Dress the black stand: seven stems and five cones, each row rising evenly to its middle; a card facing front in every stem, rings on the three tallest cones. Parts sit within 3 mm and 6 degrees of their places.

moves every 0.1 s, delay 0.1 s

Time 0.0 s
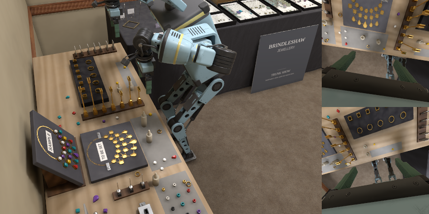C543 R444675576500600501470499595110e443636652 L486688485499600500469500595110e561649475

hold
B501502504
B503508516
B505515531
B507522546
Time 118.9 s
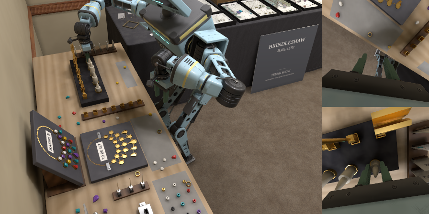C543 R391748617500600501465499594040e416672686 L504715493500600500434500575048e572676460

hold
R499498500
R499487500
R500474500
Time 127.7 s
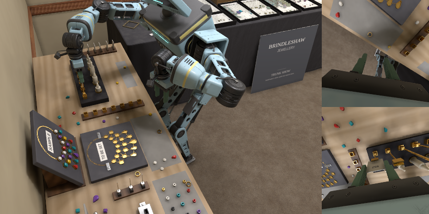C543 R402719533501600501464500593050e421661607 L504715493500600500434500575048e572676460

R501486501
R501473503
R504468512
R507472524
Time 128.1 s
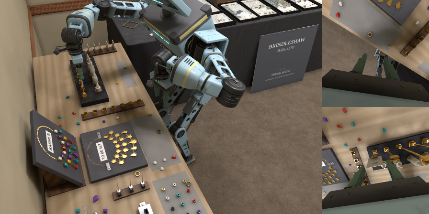C543 R403710535501600501464500593061e421656610 L504715493500600500434500575048e572676460

R507483539e488479542
R505495550
R499502555
R493504556
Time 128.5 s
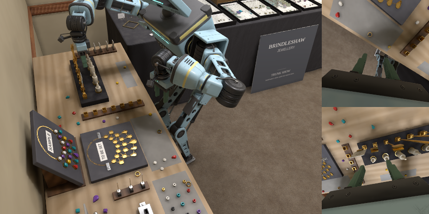C543 R404706555500600500464500593061e415650631 L504715493500600500434500575048e572676460

R487505555
R483504554e496501550
R481504553
R481504553
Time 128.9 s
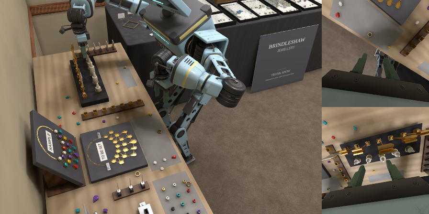C543 R397708578501600500464500593061e413651654 L504715493500600500434500575048e572676460

R481506552
R481507552500500501500
R482511552e508510543
R482514551
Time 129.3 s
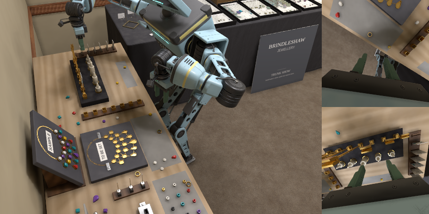C543 R389711601500600500464500593061e415657674 L504715493500600500434500575048e572676460

R482519549
R482523549
R483524548
R483525547
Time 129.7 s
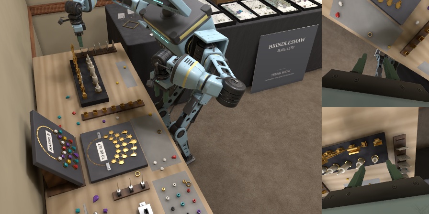C543 R382720622500600500464500593061e419665690 L504715493500600500434500575048e572676460

R483525546
R483525546e514512523
R485524543
R487523536
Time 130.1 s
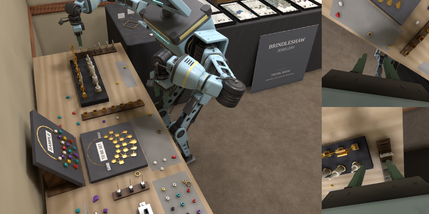C543 R375731642501600500464500593061e425671700 L504715493500600500434500575048e572676460

R492521522
R496520509
R499514502
R500508500
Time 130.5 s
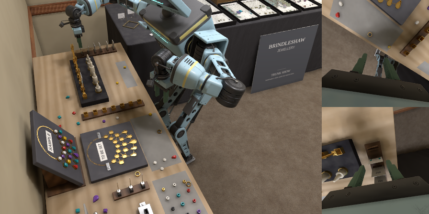C543 R372739648501600500464500593061e426674702 L504715493500600500434500575048e572676460

R500503500
hold
hold
hold
R501509499500501500500
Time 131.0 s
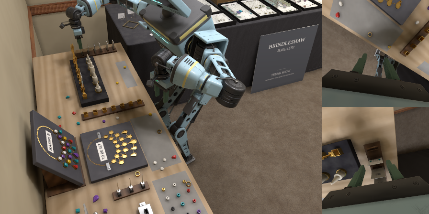C543 R372740648500600500464500593061e426675702 L504715493500600500434500575048e572676460

R500517499501501499500
R500518499
R500514499500500500500
R500508500
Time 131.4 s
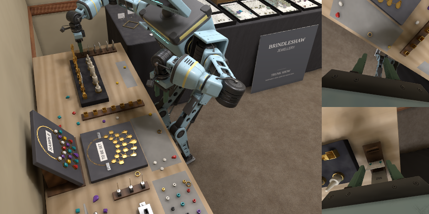C543 R373746647501600501465500594061e425676701 L504715493500600500434500575048e572676460

hold
hold
R500500500500500500460
R500500500500500500460
R500500500500500500460
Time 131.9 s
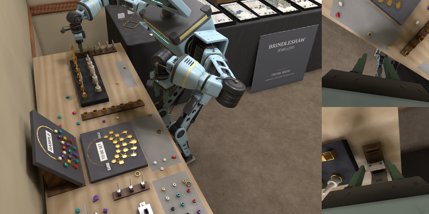C543 R373748647501600501465500594055e425676701 L504715493500600500434500575048e572676460

R500500500500500500460
R500500500500500500490
R500500500500500500490
R500500500500500500490
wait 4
R501488499
R502475495500502500500
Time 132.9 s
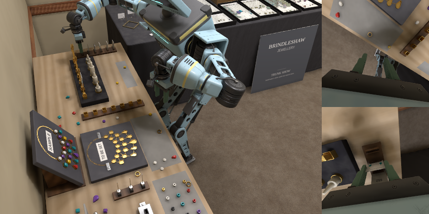C543 R373747647501600501465500594049e425676701 L504715493500600500434500575048e572676460

R508470484500513500500
R515471472500526500500e495486491
R519472463500535500500
R520472458499539500500
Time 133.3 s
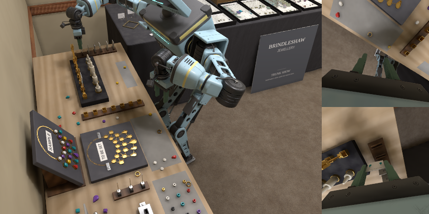C543 R377734639500600501491499600049e424671698 L504715493500600500434500575048e572676460

R521474457499541499500
R521474457500542499500
R521475457500542500500e489479473
R521476456500542500500e490478471
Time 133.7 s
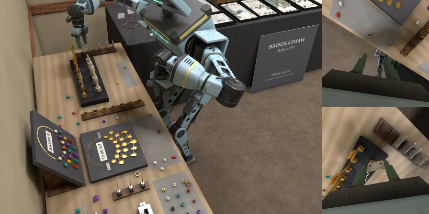C543 R386723620500600501549499587049e419664688 L504715493500600500434500575048e572676460

R521477457500542500500e492477470
R521478457500543500500e493477467
R521478457500542500500e495477465
R521478457500542500500e497477463
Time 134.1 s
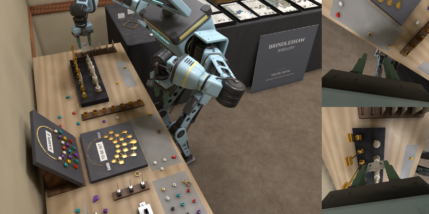C543 R395713601500600501591500541049e416653673 L504715493500600500434500575048e572676460

R520479457500542500500e499478462
R518478456500543500500e502476459
R514478454500543499500e505477456
R508478453500542499500e507480454
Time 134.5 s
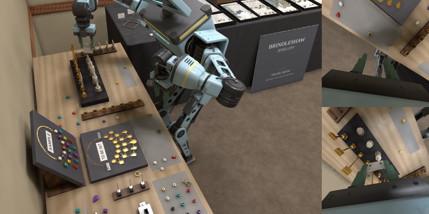C543 R403704583500600502598500479049e417643655 L504715493500600500434500575048e572676460

R500479453500541500500e509484452
R493479453500542500500e511487451
R488481455500541500500
R484486458500539500500
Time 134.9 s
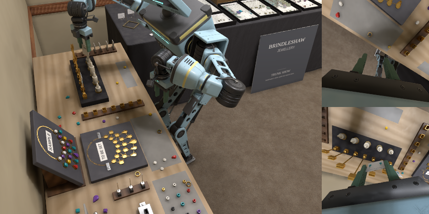C543 R403694562502600502567500426049e421638633 L504715493500600500434500575048e572676460

R485500466500529500500
R488513475499516500500
R492523485499507500500
R495526491
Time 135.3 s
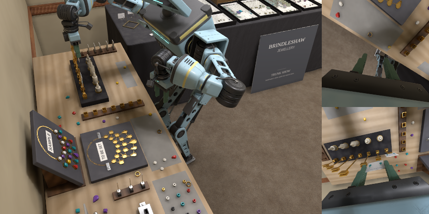C543 R397696549503600501536500407049e423643620 L504715493500600500434500575048e572676460

R498520496
R499512499
R500505501
R500503501
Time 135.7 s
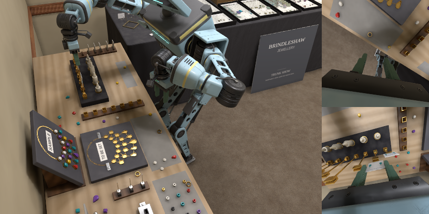C543 R396703547503600501536500407049e422645619 L504715493500600500434500575048e572676460

hold
hold
hold
R500501499
R499503499501501500500
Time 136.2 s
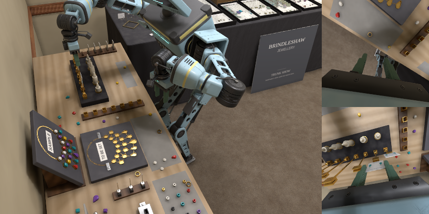C543 R396704547503600501536500407049e421645619 L504715493500600500434500575048e572676460

R499505499
R500506499501501500500
R500506500
R500506500
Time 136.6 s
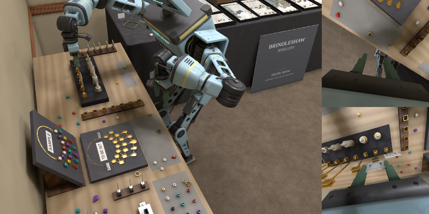C543 R396706547503600502535501406049e421647618 L504715493500600500434500575048e572676460

R499506500
R499506500
R500505500
R500505500
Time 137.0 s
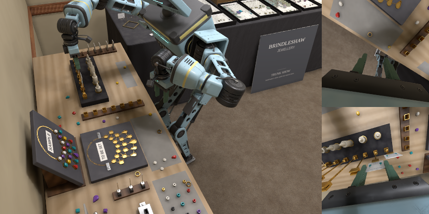C543 R396709547503600502535501406049e421648618 L504715493500600500434500575048e572676460

hold
hold
R500500500500500500512
R500498500
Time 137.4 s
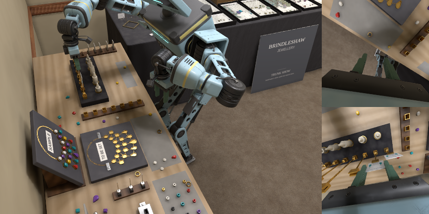C543 R396709547503600502535501406052e421648618 L504715493500600500434500575048e572676460

R500486500
R501474502
R505472510
R507478521e502481523
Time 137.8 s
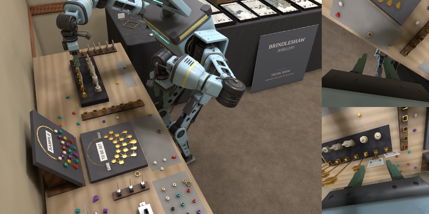C543 R397701548502600502535501406061e422644620 L504715493500600500434500575048e572676460

R508492536e496484540
R508505548e488496554
R504514553500500500500e487504558
R500519553e488512556
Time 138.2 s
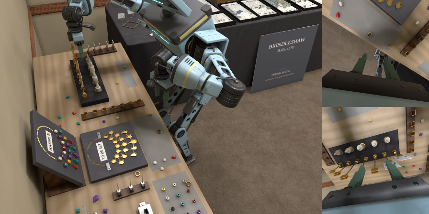C543 R400701567502600502535501406061e418641641 L504715493500600500434500575048e572676460

R495520552500500500500e489519553
R491520552
R489521552500500500500
R489521551e500524549
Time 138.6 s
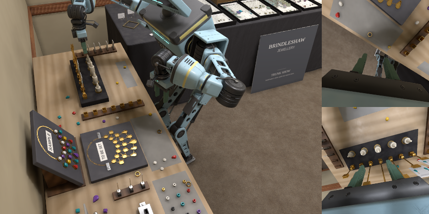C543 R397709587502600501535501406061e415647658 L504715493500600500434500575048e572676460

R489520551500500501500e503526548
R489521552e508523547
R490521552e512521545
R490520551e513526542
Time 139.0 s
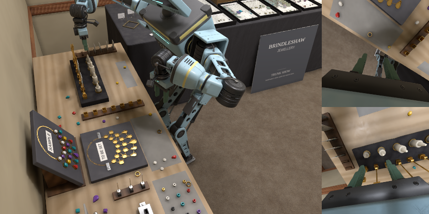C543 R392719612501600501535500406061e418659684 L504715493500600500434500575048e572676460

R489520551500500500500e515529540
R489521552e519527539
R489521552500499501500e521521534
R489521551
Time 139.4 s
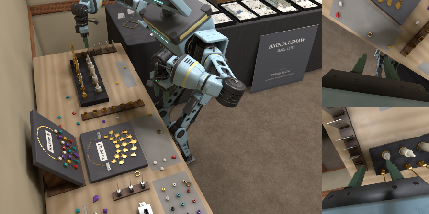C543 R387728635501600500535500406061e426670701 L504715493500600500434500575048e572676460

R490518546
R492518540
R494518525
R497517511
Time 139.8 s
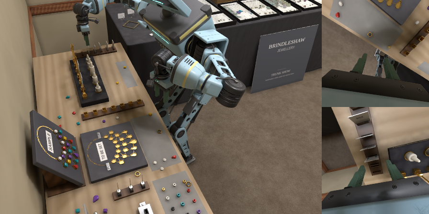C543 R384736651500600500535500406061e433677710 L504715493500600500434500575048e572676460

R499513502
R500508500
hold
R500501500
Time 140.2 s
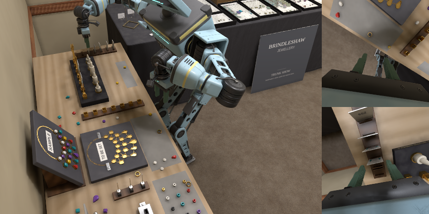C543 R383740652500600500535500406061e433678710 L504715493500600500434500575048e572676460

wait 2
R502508500
R504516501499500500500
R503518501
R501515500
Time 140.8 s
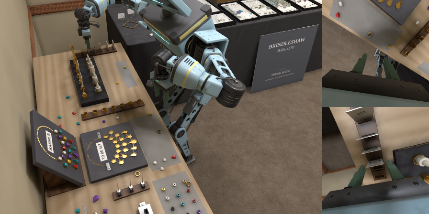C543 R385745652500600500535500406061e434679710 L504715493500600500434500575048e572676460

R500508500
hold
R500500500
R500500500500500500460
